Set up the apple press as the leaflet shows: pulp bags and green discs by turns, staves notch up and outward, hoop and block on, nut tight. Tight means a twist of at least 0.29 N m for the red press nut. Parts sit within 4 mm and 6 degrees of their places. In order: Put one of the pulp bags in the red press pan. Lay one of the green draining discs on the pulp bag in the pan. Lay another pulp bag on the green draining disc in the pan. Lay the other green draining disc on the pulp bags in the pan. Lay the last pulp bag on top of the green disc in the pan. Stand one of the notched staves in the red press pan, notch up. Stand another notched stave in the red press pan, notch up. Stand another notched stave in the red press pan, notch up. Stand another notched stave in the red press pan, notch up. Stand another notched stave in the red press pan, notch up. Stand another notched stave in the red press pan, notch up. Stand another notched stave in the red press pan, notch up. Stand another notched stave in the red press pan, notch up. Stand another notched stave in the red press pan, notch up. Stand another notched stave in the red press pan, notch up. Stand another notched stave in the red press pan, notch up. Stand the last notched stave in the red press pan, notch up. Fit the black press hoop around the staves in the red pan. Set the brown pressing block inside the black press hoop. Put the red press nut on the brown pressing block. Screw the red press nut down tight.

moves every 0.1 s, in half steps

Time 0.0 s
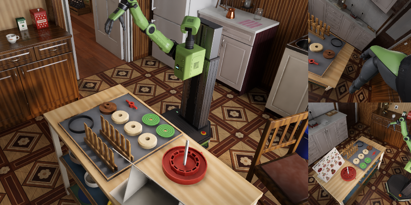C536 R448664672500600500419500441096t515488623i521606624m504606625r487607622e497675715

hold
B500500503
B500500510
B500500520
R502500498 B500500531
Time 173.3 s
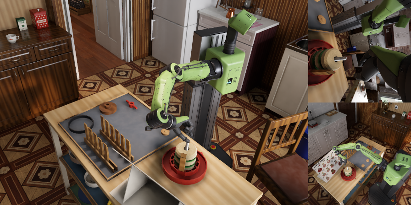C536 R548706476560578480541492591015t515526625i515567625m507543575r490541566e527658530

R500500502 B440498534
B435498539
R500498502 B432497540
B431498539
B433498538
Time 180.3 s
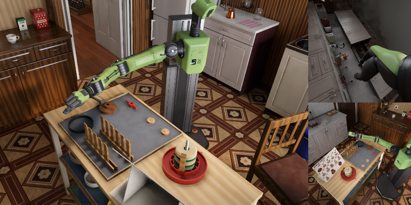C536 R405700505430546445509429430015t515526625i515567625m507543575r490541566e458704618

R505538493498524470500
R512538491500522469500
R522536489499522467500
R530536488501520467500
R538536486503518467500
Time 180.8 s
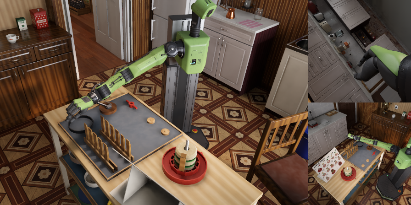C536 R409711503437565458474431432015t515526625i515567625m507543575r490541566e465712610

R546534484503518467500
R556530482505516464500
R567526480507514464500
R577522478507512464500
R587514478509510463500
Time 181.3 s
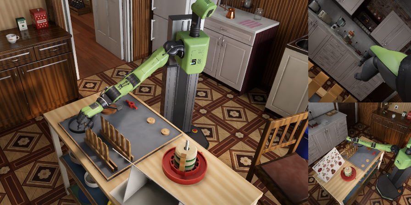C536 R426720499456584469445448435015t515526625i515567625m507543575r490541566e476716598

R596508478511508463500
R602500481511504465500
R605494482512502467500
R607486486512500469500
R606482490514500469500
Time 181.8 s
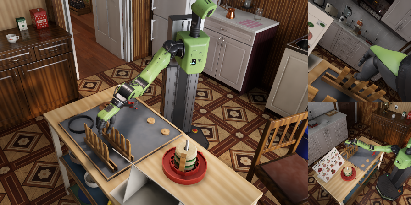C536 R450721494481596478431471434015t515526625i515567625m507543575r490541566e489714586

R607480494514498470500
R603488495513498475500
R581514497510500481500
R555538499508502488500
R528540498505504493500
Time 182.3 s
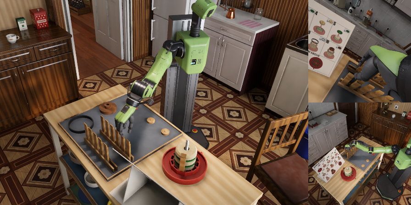C536 R476720494502599489428494431015t515526625i515567625m507543575r490541566e500712580

R514528499
R504514499
R502504500
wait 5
R498500500
hold
hold
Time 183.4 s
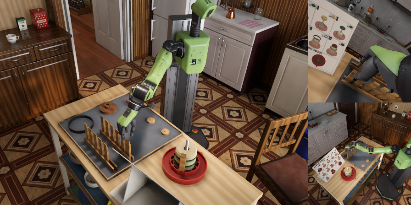C536 R478725494504599490426496432015t515526625i515567625m507543575r490541566e501714580

hold
R500516502500504500500
R501534504500506500500
R501542504
R500538502502502500500
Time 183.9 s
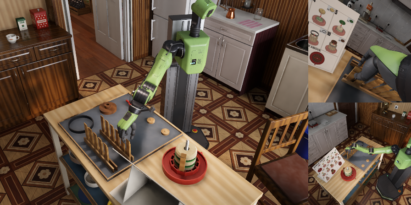C536 R478731494504599490425496434015t515526625i515567625m507543575r490541566e500717582

R502534500502502500500
R502530500500502500500
R502518500
R500506500
hold
Rt500506500i500495500
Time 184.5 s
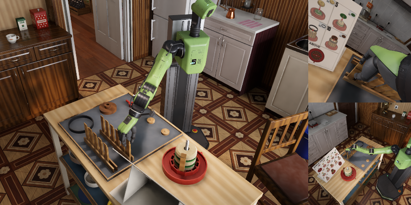C536 R478737494504599490424497435015t515526625i515567625m507543574r490541566e500720583

hold
Rt500506500i500495500
Rt500505500i500494500
Rt500505500i500495500
Rt500505500i501494500
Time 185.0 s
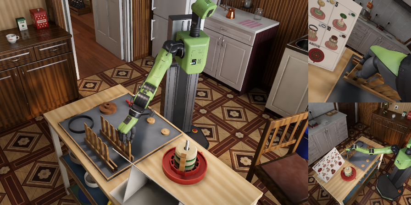C536 R478737494504599490424497435004t515533625i515560626m507543574r490541566e500720583

Rt500505500i501494500
Rt500502499i500498499
Rt501506498i501494498m500500499
Rt501510496i502490496m500500497r500500497
Rt501512496i502488496m500500497
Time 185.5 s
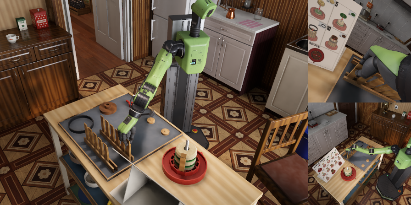C536 R478737494504599490424497435000t515536624i516557626m507543573r490541565e500720583

Rm500500497r500500497
Ri502488496m500500497r500500497
Rm500500497
Rm500500497r500500497
hold
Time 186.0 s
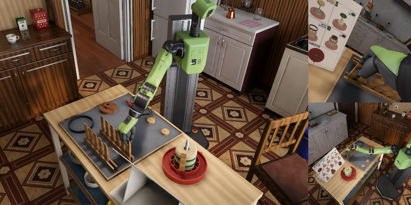C536 R478737494504599490424497435000t515537624i517557626m507543568r490541560e500720583

Rm500500497r500501497
R500494500
R500482500m500500497r500501498
R500466500500498500500
R500456502t502512496m500501498r500501499
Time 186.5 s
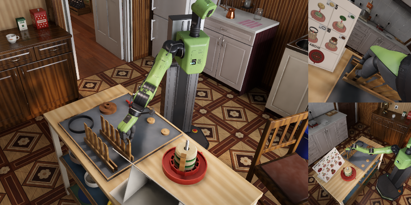C536 R478735494504599490424497435000t515537624i517557626m507544564r490542557e500718582

R500458502500498500500
R500470500
R500484500
R500494500500500500500
hold
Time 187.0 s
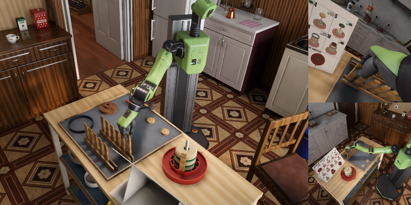C536 R478727494505599490425497434000t515537624i517557626m507545563r490543556e500715581

hold
R526492499498496498500
R553486499498492498500
R578482504498488498500
R591480508497486496500
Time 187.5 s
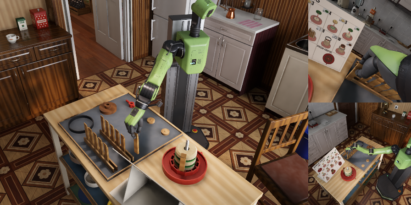C536 R490724495506599489429496429000t515537624i517557626m507545563r490543556e504717580

R599478512495486497500
R599478516495484495500
R597478523497484495500
R596478527497484495500
R594478531497484495500
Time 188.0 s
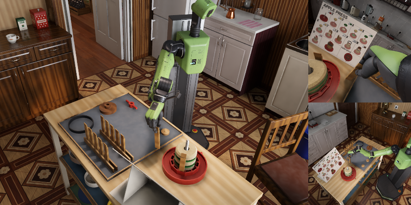C536 R515719500512598485440495420000t515537624i517557626m507545563r490543556e514723579

R589478535497484495500
R574482532497488495500t503511497r500501499
R554486525497492495500
R529492512
R511498504500498500500
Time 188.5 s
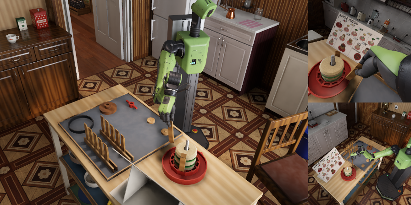C536 R529715507517597484446495416000t516537624i517557626m507545563r490544555e521727580

hold
R502500500502500500500
hold
R502498500500500500500
R500500500 B499500501
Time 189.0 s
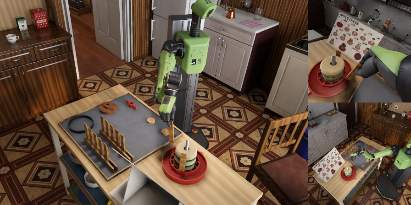C536 R529715507517597484447496416000t516537624i517557626m507545563r490544555e521726580

B494500511
B486500528
R502498502 B478499546
R505496503 B474499554
B476499549
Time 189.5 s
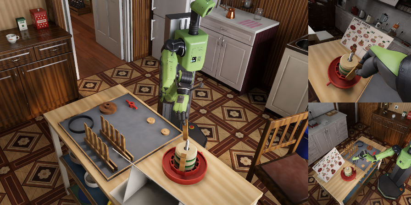C536 R550715512519597487458496409000t516537624i517557626m507545563r490544555e531726582

B483499534
B492500516
R497502496
hold
R500500500
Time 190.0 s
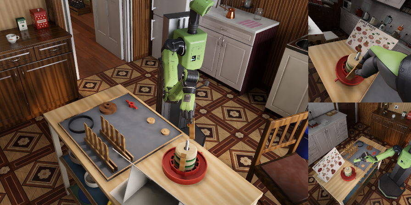C536 R556715514519597488462496408000t516537624i517557626m507545563r490544555e536727584

hold
hold
hold
hold
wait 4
R494510481
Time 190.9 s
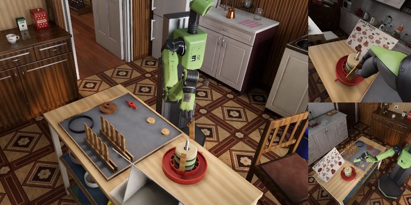C536 R556715514519597487462496408000t516537624i517557626m507545563r490544555e536727584

R488520462500500502500
R484532454500502502500
R485540458498502502500
R490540471
R492534483
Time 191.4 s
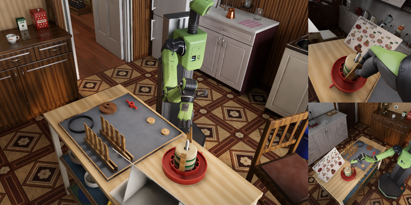C536 R553723504518598488461495408000t516537624i517557626m507545563r490544555e534727584

R496526493
R497516496
R500506498
hold
R500500500
hold
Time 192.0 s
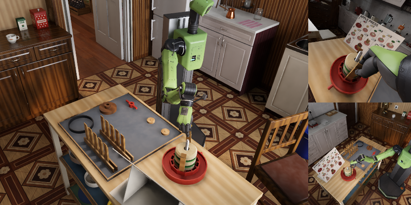C536 R552727503517598487461495408000t516537624i517557626m507545563r490544555e533728585

hold
R500508502500498502500
R498514502
R496510503500500502500
R495502503
R493500506500500502500
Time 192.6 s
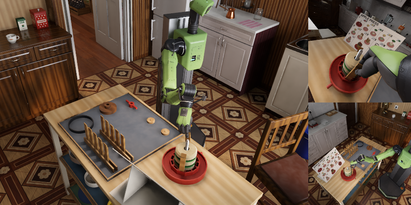C536 R552729503516598487461494408000t516537624i517557626m507545563r490544555e533730586

R495500507
R497504505
R500508502
R509508496502498500500
R518506490504496499500
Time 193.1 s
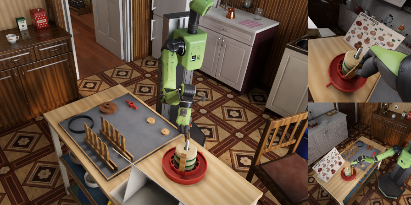C536 R551730504515598488462494408000t516537625i517557626m507545563r490544555e532731587

R518508488504496499500
R514510491502496500500
hold
R504500499
hold
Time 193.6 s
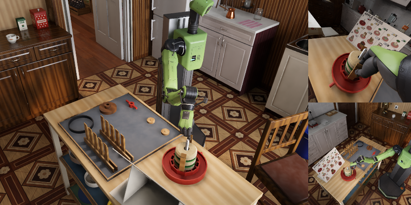C536 R554732502516598490465497407000t516537625i517557626m507545563r490544555e535729586

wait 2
Rt501508498i501491497
Rt500503499i500497499
Rt500499500i500501500
Rt500498500i500502500
Rt500497500i500503500
Rt501496500i500504500
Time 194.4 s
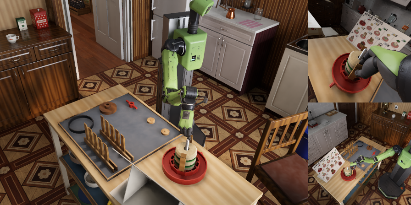C536 R554732502516598490464496407002t516534625i517559626m507545563r490544555e535729586

Rt500495500i499506500m500501503r500498504
Rm500499504r500499505
Rt499498500m500499508r500499505
Rm499500505r500499506
R500496500m499501504
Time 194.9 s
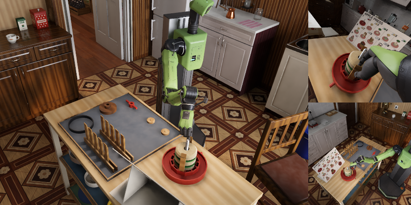C536 R554732502516598490464496407010t516529625i516565626m507544570r490542562e535729586

R500482500m500500502r500499504
R500468500m500500502r500499502
R500462500m500500502
R500466500m500500502
R500480500500500500500
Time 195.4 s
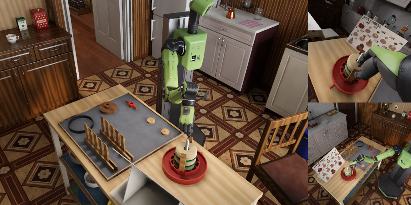C536 R554725502516598490465497406011t515529625i516565626m506544573r490540566e536725584

R500492500
hold
hold
R478486490495500505500t499501500i499498500
R450478478491502508500
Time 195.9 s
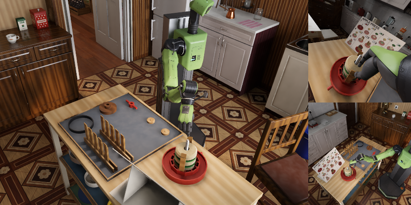C536 R553723501515598489465495406010t515529625i516565626m506544574r490540566e535724583

R422488469486504513500t500501500
R407510466483504516500
R399522468480504521500
R396524471478504521500
R395520475478502523500
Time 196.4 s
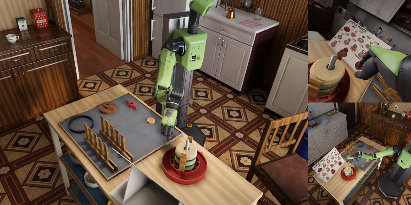C536 R529725492500596474464476410009t515530625i515563626m506544574r490540566e520726586

R394514479479502525500
R392508484479500527500
R393504486479498529500
R396498489480494533500
R401492494480492533500
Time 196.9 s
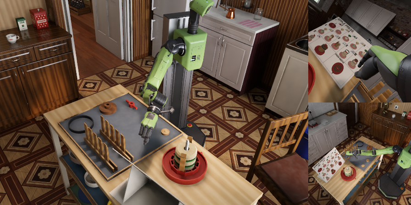C536 R498726486475586455477449417009t515530625i515563626m506544574r490540566e502729593

R410484498480492533500
R418478501482490532500
R427474503483488534500
R435470503485486534500
R446468505487484533500
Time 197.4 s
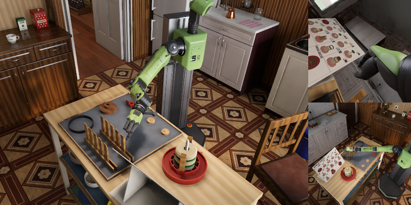C536 R478719486458567439503434425009t515530625i515563626m506544574r490540566e485725602

R455466507488484533500
R465464507488482533500
R471464508490480533500
R479466508492480530500
R487466507492480530500
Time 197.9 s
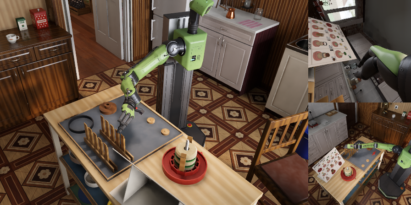C536 R470710487452549427532432434009t515530625i515563626m506544574r490540566e472716610

R495468507494478530500
R500468508494476532500
R506470511496476531500
R511472512498476529500
R519476510498474529500
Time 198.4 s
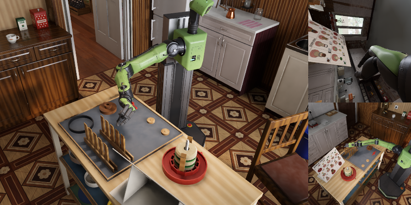C536 R471701489459532415565445448009t515530625i515563626m506544574r490540566e464705615

R523478512500472529500
R525482513501472526500
R530484514501472526500
R533488513503472526500
R536490515503472526500
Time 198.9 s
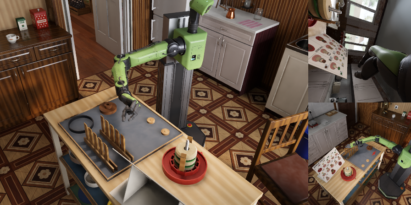C536 R479696492474524406587464467009t515530625i515563626m506544574r490540566e461692617

R538492517505472525500
R541500520507470525500
R543500520507470525500
R543502522507470523500
R546504523509468523500
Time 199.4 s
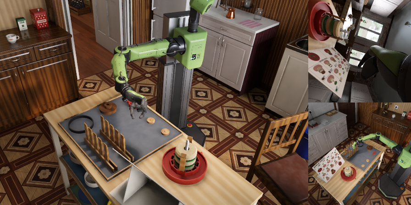C536 R491697497494526404599486491009t515530625i515563626m506544574r490540566e461680617

R546508525511468522500
R544510526513470522500
R545510527513470522500
R545516531512470520500
R544516534514468519500
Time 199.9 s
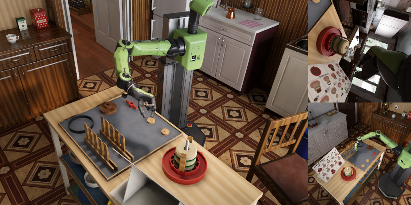C536 R502700504513535407599504515009t515530625i515563626m506544574r490540566e465668614

R542518534514468519500
R542520536516470519500
R541520539516470517500
R539520541518470517500
R537522541518470517500
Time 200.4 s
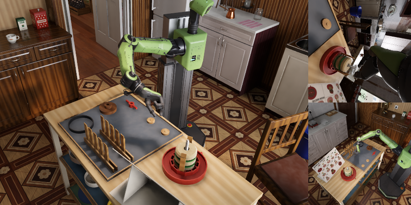C536 R514706515531553421588516546009t515530625i515563626m506544574r490540566e471659610

R535522542520470516500
R534520544520470516500
R532520546520470516500
R531520549522470516500
R528520547524470516500
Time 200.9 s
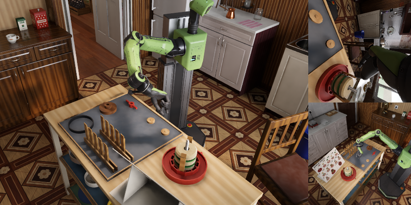C536 R523713527541571442569517570009t515530625i515563626m506544574r490540566e480652604

R526518548523472514500
R526518548523472514500
R524516548523472514500
R522514548525472513500
R520512549525472513500
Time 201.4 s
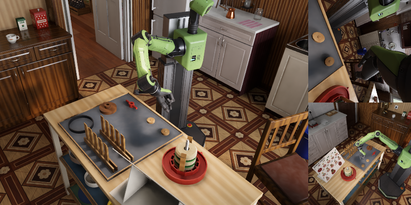C536 R529718541543585470548507588009t515530625i515563626m506544574r490540566e490647598

R518510547525474511500
R514508540522478510500
R510506531518484508500
R506502517
R501500506504496501500
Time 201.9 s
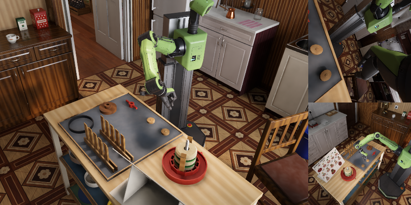C536 R532719549540591489534496594009t515530625i515563626m506544574r490540566e499646593

R498500502
R500500500500500500500
hold
hold
B507500500
B520500500
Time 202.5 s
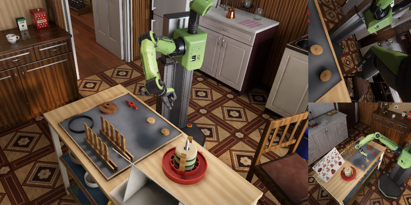C536 R533719549540591489534496594009t515530625i515563626m506544574r490540566e499646592

B535500499
B547500498
B555500498
B561500499
B563500499
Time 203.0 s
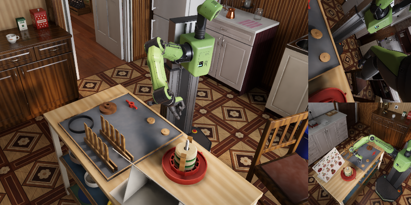C536 R543719526540591489534496594009t515530625i515563626m506544574r490540566e510646570

B562500499
B556500499
B547500500
B535500500
B521500500
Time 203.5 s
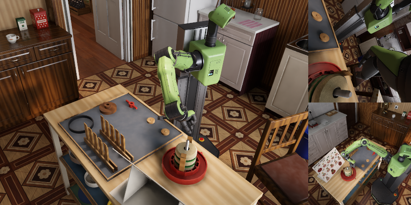C536 R554720503540591490534496594009t515530625i515563626m506544574r490540566e521646546

hold
hold
hold
hold
hold
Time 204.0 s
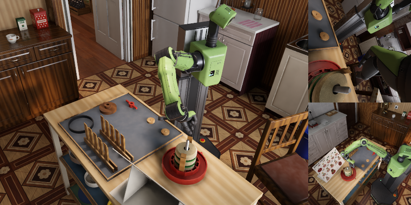C536 R555719501540591489534496594009t515530625i515563626m506544574r490540566e522646544

hold
hold
hold
hold
hold
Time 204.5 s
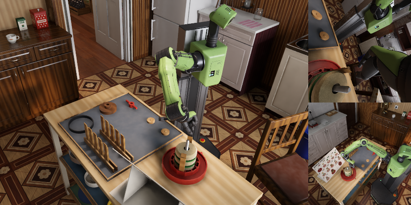C536 R555719500540591489534496594009t515530625i515563626m506544574r490540566e522646544

hold
hold
R496516503502500500500
R495534505
R496538503
